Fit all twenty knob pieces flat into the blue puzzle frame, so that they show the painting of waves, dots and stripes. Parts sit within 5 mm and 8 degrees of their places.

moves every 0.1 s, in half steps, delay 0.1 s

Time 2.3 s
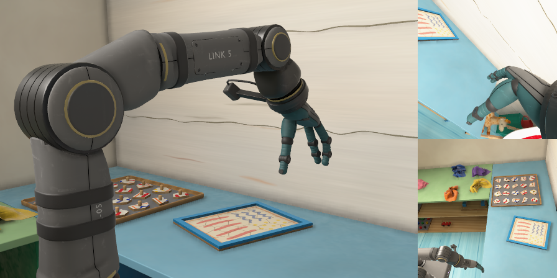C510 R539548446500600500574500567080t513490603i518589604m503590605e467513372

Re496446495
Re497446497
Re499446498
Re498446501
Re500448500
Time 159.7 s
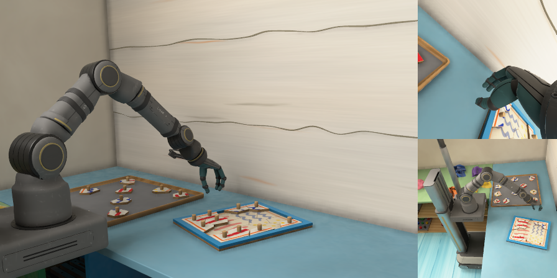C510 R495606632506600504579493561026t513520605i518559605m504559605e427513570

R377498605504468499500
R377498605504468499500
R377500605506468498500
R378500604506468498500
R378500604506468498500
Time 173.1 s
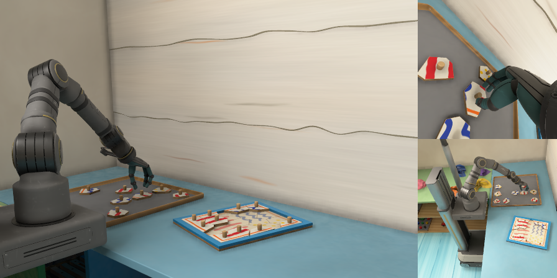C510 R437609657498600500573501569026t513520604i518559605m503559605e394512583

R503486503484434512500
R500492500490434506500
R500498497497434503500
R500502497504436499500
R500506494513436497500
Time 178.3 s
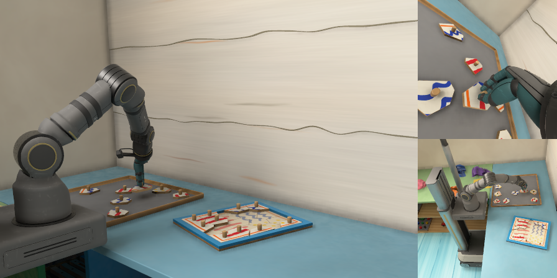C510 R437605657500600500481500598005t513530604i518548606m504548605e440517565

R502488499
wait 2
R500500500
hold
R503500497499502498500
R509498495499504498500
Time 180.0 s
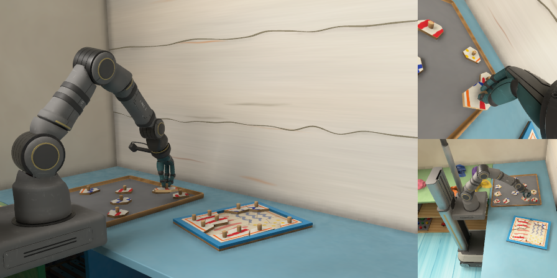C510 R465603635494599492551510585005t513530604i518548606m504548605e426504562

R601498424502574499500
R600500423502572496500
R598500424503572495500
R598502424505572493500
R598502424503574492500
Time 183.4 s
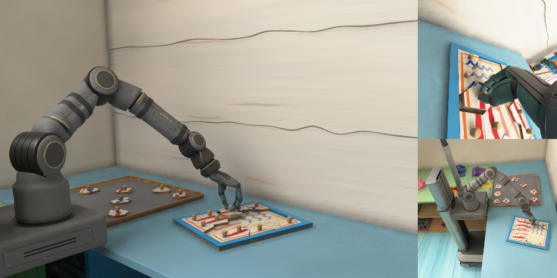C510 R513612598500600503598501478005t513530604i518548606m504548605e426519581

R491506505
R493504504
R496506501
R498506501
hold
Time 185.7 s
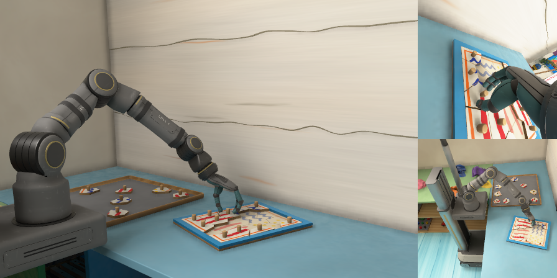C510 R511614598501600502597500478029t510519604i518560605m503560606e425521583

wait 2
R500484500t503501500i500499500m500498500
R500470500
R497458500501498502500m500499500
R494456502500494503500
R478464509500482506500
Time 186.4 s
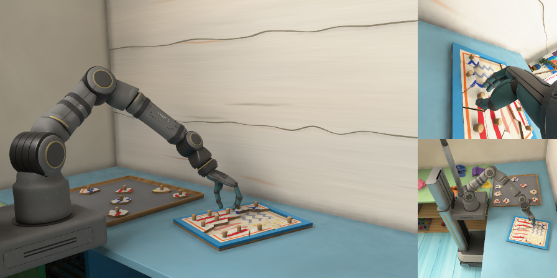C510 R511610599500600502598500478027t513520604i518559605m503559605e423517580

R459478520499468508500
R434488531499448511500
R415492540501434513500
R402494546499426514500
R398492550498422515500
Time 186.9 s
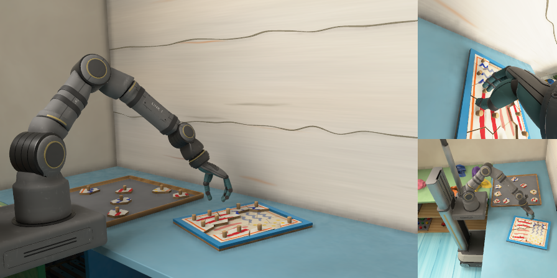C510 R499606604493600501599507510027t513520604i518559605m503559606e422507570

R395492553493420514500
R395492553494418511500
R395494553494418508500
R393496551495420507500
R393498551498420504500
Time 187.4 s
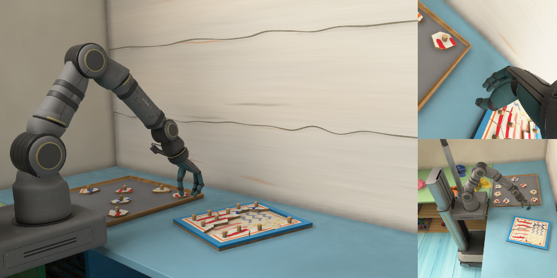C510 R479605614487599491580515558027t513520604i518559605m503559606e423502561

R390500551501420502500
R392502550504420499500
R392502550509420498500
R392504550511420498500
R392504550516420500500
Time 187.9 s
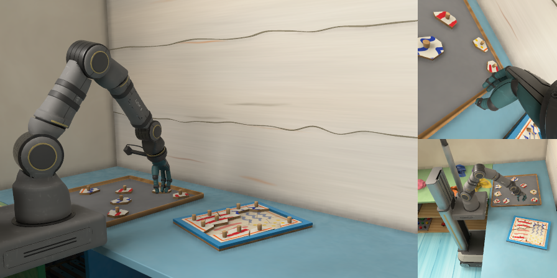C510 R456605625495599486534515593027t513520604i518559605m503559606e427501555

R393504548516420500500
R395504547515420502500
R401506545514426504500
R411508541512432505500
R427514532510446505500
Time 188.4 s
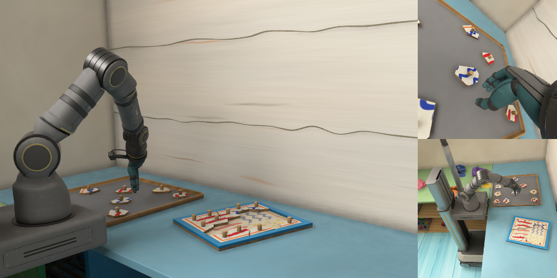C510 R432606637501600496472505596027t513520604i518559605m503559606e441511554

R445516525507458505500
R465516515504474502500
R481512509501486502500
hold
hold
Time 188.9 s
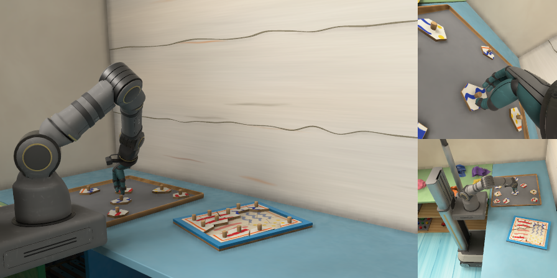C510 R423609642500600500450500586027t513520604i518559605m503559606e445517557

hold
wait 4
R502508499
R502518499
R502526499
R502524499
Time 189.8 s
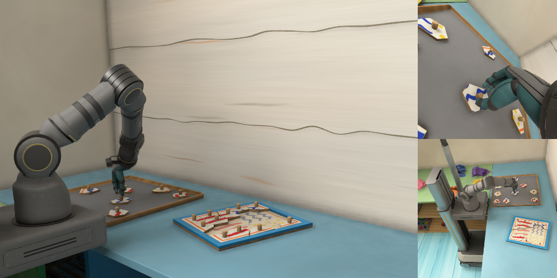C510 R422611642500600500449500586027t513520604i518559605m503559606e446519558

R500516500
hold
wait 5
R503498500
hold
hold
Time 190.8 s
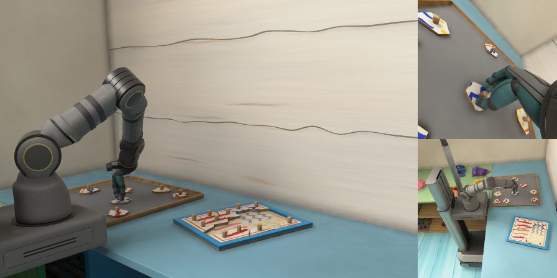C510 R422614642500600500449500586027t513520604i518559605m503559606e446520559

hold
Rt501507500i500494500m500494500
Rt501511500m500492500
Ri500493500m500492500
Ri500493500m500493500
hold
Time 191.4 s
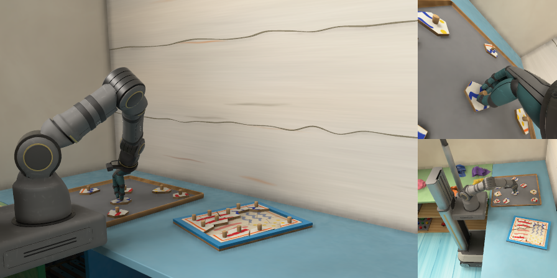C510 R422614642500600500449500586010t514529605i518553606m504551606e446520559

hold
Rt499502500m500497499
Rt499503499i500497499m500496498
Rt499504499i500496499m500495497
Rt499505499m500495497
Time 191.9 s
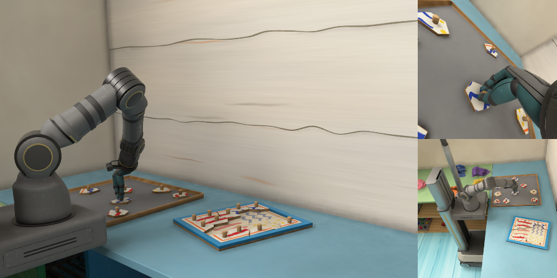C510 R422614642500600500449500586006t513530605i518548606m503548606e446520559

Rt499506498i500496498
Rt499507498i500497499
hold
hold
hold
hold
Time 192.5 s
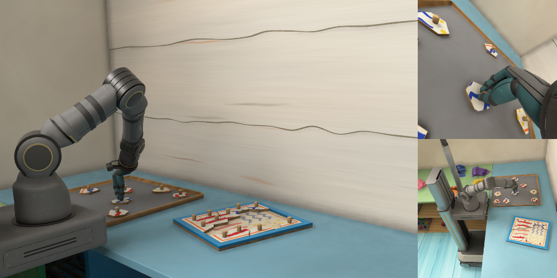C510 R422614642500600500449500586004t513530605i518546605m503547605e446520559

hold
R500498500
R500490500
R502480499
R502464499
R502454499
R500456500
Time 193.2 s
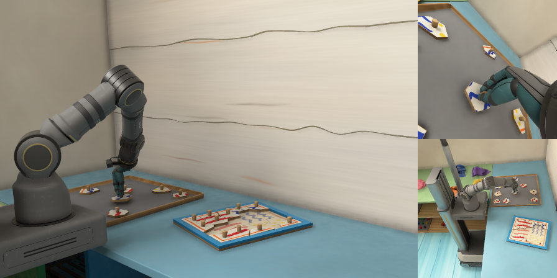C510 R423609642500600500449500586004t513530605i518546605m503547605e445518557

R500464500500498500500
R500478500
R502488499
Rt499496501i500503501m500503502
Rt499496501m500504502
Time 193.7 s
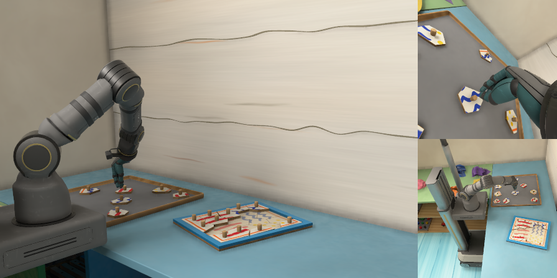C510 R422604642500600500448500586000t512535603i518545605m503544603e444515555

hold
hold
R500518500t501494500i500506500m500506500
R500534500t501489500i500511500m500511500
R500532500t501489500
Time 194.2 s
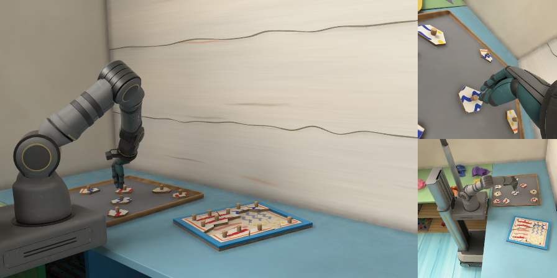C510 R422607642500600500448500586012t512527604i518552605m503552605e445517556

hold
hold
hold
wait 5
R503510500
R504520499
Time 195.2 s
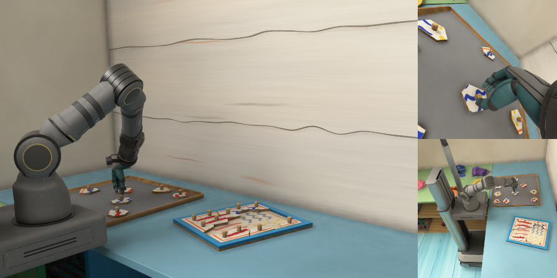C510 R422609642500600500448500586026t513520604i518558606m503558605e445518557

R503526500
R502524499
R502516499
R502508499
hold
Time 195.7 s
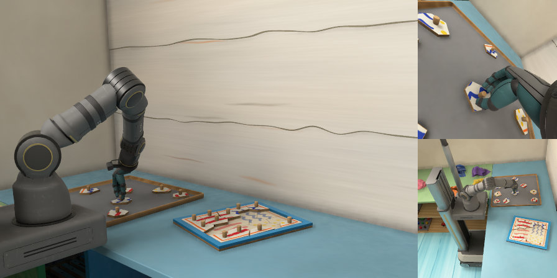C510 R423613642500600500448500586026t513520604i518558606m503558605e447520559

hold
hold
Rt501511500i500493500m500493501
hold
Rm500492500
Ri500494500m500494499
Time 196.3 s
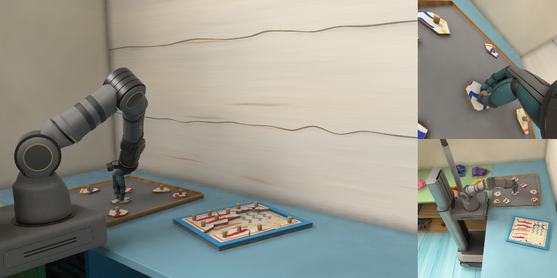C510 R423614642500600500448500586010t513529604i518552606m503552606e447520559

hold
Rm500497500
Rt500502500m500496499
Rt499503500i499497499m501495499
Rt499504500i499496498m501495499
Rt499505499
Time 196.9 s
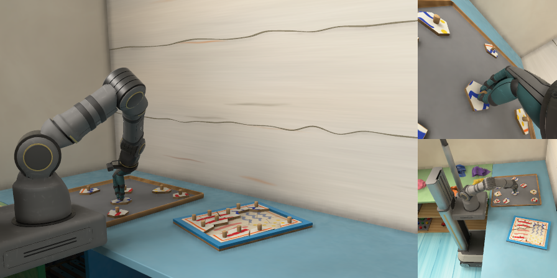C510 R423614642500600500448500586006t513530605i518548606m504548606e447520559

Rt499506498m500496498
Rt499507497
hold
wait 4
R500498500
R500490500
